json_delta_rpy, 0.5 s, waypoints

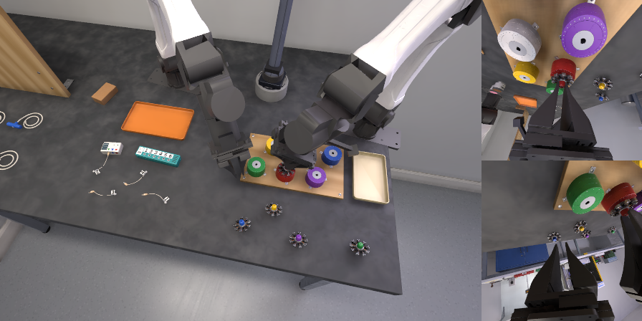R 348 17 79, 47 48 -74, -59 80 14, 14. L 279 125 59, 10 -47 -88, 97 24 -2, 10. Camera 605 119 610, -47 -17 -87, -34 94 -1

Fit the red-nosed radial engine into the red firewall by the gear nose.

{"right": {"position": {"x": 0.1, "y": 0.2, "z": 0.0}}, "left": {"position": {"x": -0.1, "y": 0.0, "z": -1.8}, "rotation": {"roll": -0.1, "pitch": -0.1, "yaw": 0.0}, "grip": 0.01}}
